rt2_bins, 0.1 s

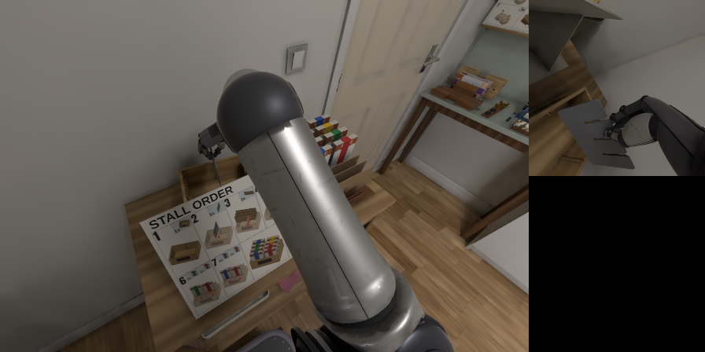R 590 -126 226, 32 5 -95, 7 99 8, 0, tips 13 33 104, 20 45 106, 5 45 105, -8 35 48. Base. Head -29 49. Camera 120 -39 650, 58 -32 -75, -48 -88 0

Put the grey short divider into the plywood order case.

0 128 128 124 128 128 128 255 128 128 128 128 128 128 128 128 128 128 128 128 128 128 128 128 128
